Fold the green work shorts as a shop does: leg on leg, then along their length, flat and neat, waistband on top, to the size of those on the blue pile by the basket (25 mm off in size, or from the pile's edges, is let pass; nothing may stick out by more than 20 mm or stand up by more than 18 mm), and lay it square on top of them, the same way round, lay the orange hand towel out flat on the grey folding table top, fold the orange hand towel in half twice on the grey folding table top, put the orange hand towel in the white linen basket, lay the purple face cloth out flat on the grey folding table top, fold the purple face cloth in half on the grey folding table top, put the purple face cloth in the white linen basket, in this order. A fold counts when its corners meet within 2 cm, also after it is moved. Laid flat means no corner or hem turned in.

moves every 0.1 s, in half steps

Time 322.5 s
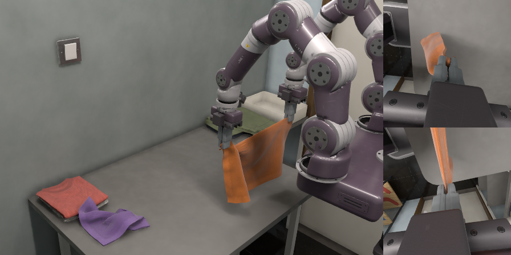C526 R597659596500600499433500574004e629546569 L533659539500600500433500574007e565550504

hold
hold
hold
hold
hold
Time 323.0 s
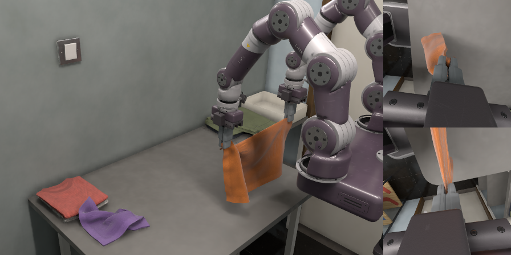C526 R597659596500600499433500574004e629546569 L533659539499600499433500574007e565550505

hold
hold
hold
hold
hold
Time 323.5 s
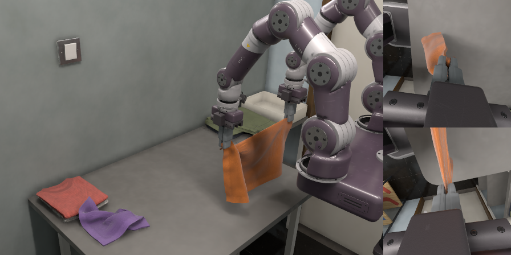C526 R597659596500600499433500574004e629546569 L533659539499600499433500574007e565550505

hold
hold
hold
hold
hold
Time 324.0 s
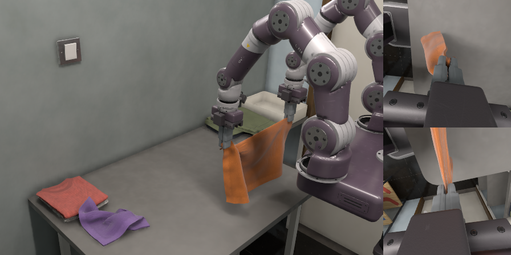C526 R597659596500600499433500574004e629546569 L533659539499600499433500574007e565550505

hold
hold
hold
L500498494
R504498501
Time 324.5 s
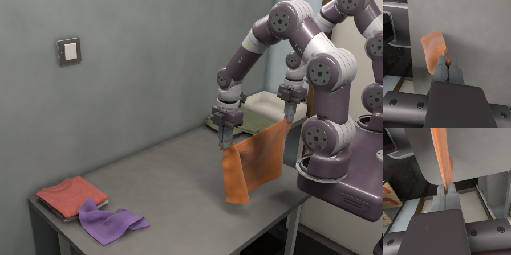C526 R597659596500600499433500574004e629546569 L533659539499600500433500574007e565550505

L497498495
R504498501 L495498493
R505498504
L497500492
R506498502 L497500492
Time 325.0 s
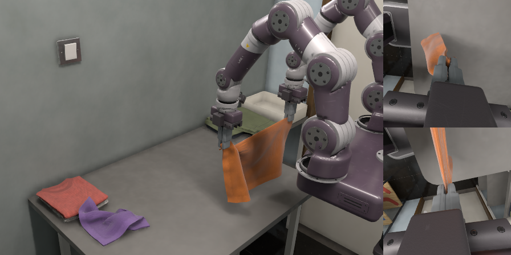C526 R597659596500600499433500574004e629546569 L533659538500600500433500574007e565550504

R506498502 L495498493
R506498502 L495498493
R507498504 L495498493
L494498492
R506498502 L494498492
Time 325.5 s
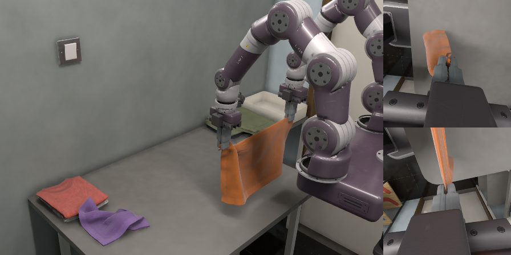C526 R598659597500600499433500574004e629546569 L532659537500600500433500574007e565550504

R507498504 L495498490
L495498490
R507498504 L494498492
R501498498 L501498498499500502500
R501498498
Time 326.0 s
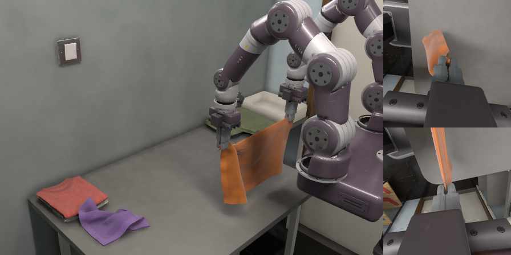C526 R598659597500600499433500574004e629546569 L532659537501600501433500574007e564550504

hold
hold
hold
hold
hold
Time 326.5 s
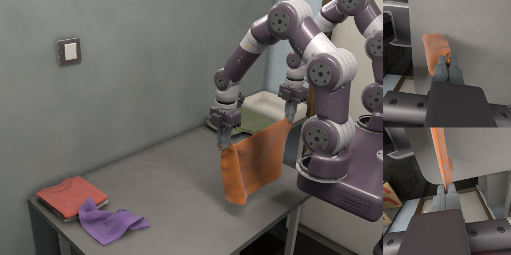C526 R598659597500600499433500574004e629546569 L532659537501600500433500574007e564550504

hold
hold
hold
hold
hold
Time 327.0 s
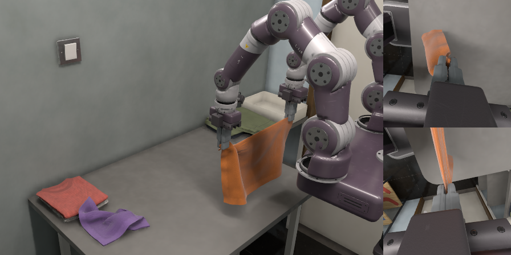C526 R598659597500600499433500574004e629546569 L532659537501600500433500574007e564550504

hold
hold
hold
hold
hold
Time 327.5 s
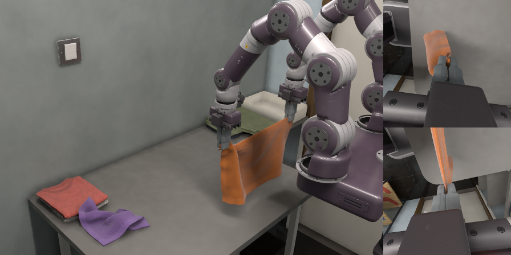C526 R598659597500600499433500574004e629546569 L532659537501600500433500574007e564550504

hold
hold
hold
hold
hold
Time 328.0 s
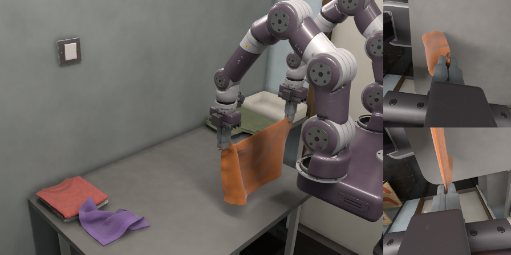C526 R598659597500600499433500574004e629546569 L532659537501600500433500574007e564550504

hold
hold
hold
hold
hold
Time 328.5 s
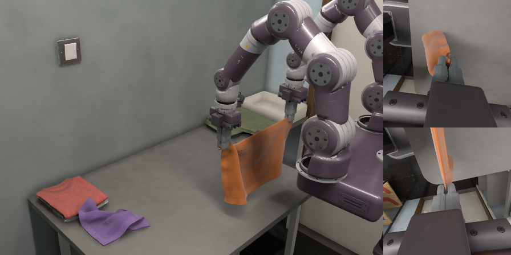C526 R598659597500600499433500574004e629546569 L532659537501600500433500574007e564550504

hold
hold
hold
hold
hold
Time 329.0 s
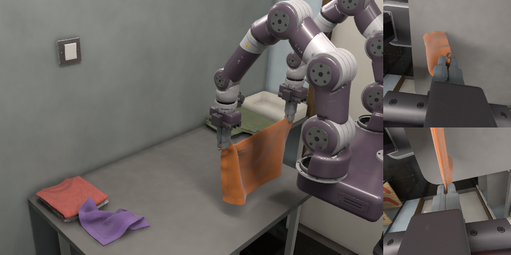C526 R598659597500600499433500574004e629546569 L532659537501600500433500574007e564550504

hold
hold
hold
hold
hold
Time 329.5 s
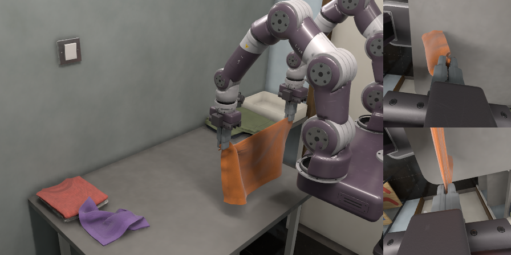C526 R598659597500600499433500574004e629546569 L532659537501600500433500574007e564550504

hold
hold
hold
hold
hold
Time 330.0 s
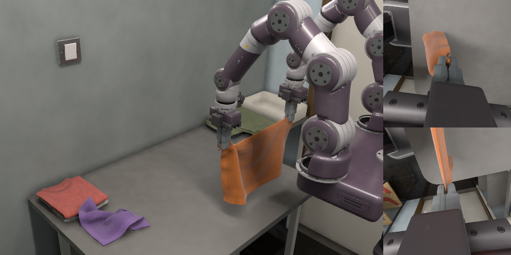C526 R598659597500600499433500574004e629546569 L532659537501600500433500574007e564550504

hold
hold
hold
L497500495497500503508
hold
